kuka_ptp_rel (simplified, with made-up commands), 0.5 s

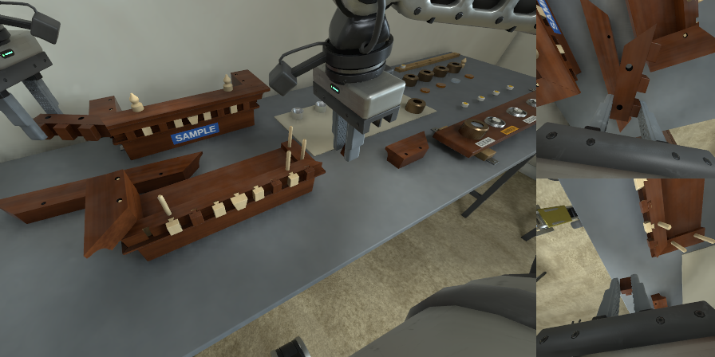R joints 117 61 -97 128 -73 106 -22, 321 -256 1006, -1 -20 -98, 100 -3 0, 19. L joints 104 24 -92 60 -80 100 -80, 559 169 1018, 0 0 -100, -89 45 0, 39. Torso joints 352. Base. Head -24 46. Camera 114 -33 1226, 64 -28 -72, -41 -91 0

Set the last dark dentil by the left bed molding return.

R: PTP_REL {A1 -3.95, A2 -18.29, A3 1.10, A4 1.50, A5 -5.25, A6 -12.05, A7 -12.55}
R: GRIP(0.4)
L: PTP_REL {A1 -0.01, A2 -0.02, A3 0.00, A4 -0.05, A5 0.00, A6 0.00, A7 -0.03}
L: GRIP(29.1)
